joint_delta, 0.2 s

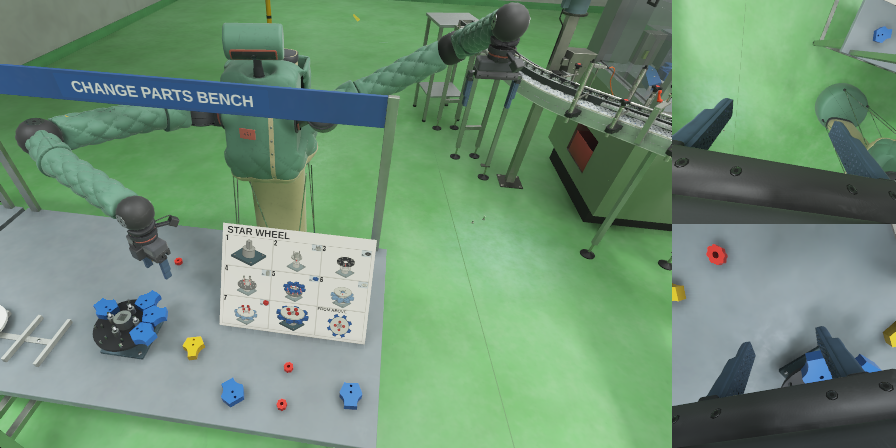R joints 101 44 -100 104 -83 86 -92, 771 -177 120, 0 0 -100, 48 88 0, 70. L joints 35 119 -11 98 119 -112 2, 418 738 514, 0 0 -100, 0 -100 0, 110. Torso joints 582. Base. Camera 1503 353 970, -75 -2 -66, -5 100 3

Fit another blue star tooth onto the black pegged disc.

R495490504548495495565500 B500500500
